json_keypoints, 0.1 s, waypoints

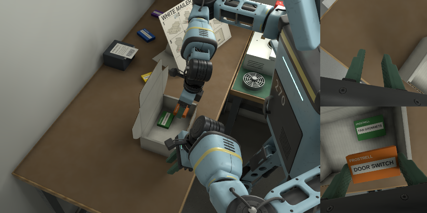R 378 -159 123, 19 -7 -98, -40 -92 -1, 78. L 442 101 139, 47 1 -88, 2 -100 0, 30. Base. Camera 506 592 1015, -3 -65 -76, -100 4 1
{"right": {"points": [355.5, -150.4, 240.4, 397.6, -114.4, 123.3, 358.4, -204.1, 122.5]}, "left": {"points": [385.9, 99.2, 245.5, 442.5, 75.7, 139.3, 441.2, 125.9, 139.4]}, "base": [0.0, 0.0, 0.000]}

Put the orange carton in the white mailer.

{"right": {"points": [357.0, -150.2, 155.9, 398.0, -116.8, 38.8, 361.1, -201.3, 38.0]}, "left": {"points": [387.2, 100.1, 246.2, 443.2, 76.0, 139.8, 441.6, 126.3, 139.5]}, "base": [0.1, 0.1, 0.000]}
